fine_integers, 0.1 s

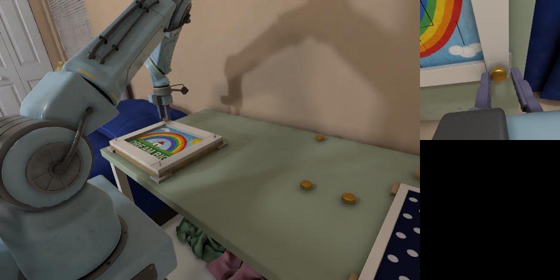R 509 369 55, 0 0 -100, -7 100 0, 31. Base. Camera 46 -381 341, 60 67 -42, 71 -70 -10
50926,36879,5498,1100,-31351,57,3092,0,0,0

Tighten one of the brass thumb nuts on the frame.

51236,37144,5520,5176,-30985,2,3092,5,-5,0
